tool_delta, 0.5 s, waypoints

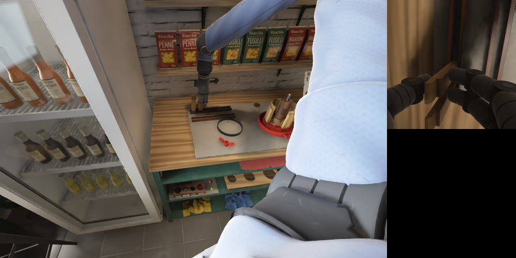R 48 526 819, -3 97 25, 14 25 -96, 20, tips 0 -38 177, 15 4 174, -15 4 174. Base. Camera 639, 0 68 73, 100 0 0

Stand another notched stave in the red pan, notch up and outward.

R500500500500500500480t500506499i500491494m500491494
